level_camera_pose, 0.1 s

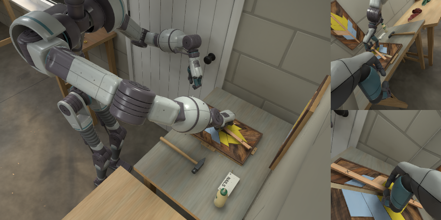R 337 991 818, 17 98 13, 82 -22 53, 1, tips 24 44 134, 27 73 136, 9 56 78. L 190 949 1103, 0 100 0, -35 0 94, 8, tips 24 -38 133, 26 -78 135, 9 -55 93. Base. Camera 1897, 2 73 69, 100 -3 0
R584748455517598513582478553001t500500500i500500500m500500500 L548737526500600500465500594008t500500500i500500500m500500500 B500500500

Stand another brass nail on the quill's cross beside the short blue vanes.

R585748454516597517574477563000t502513493i503486493
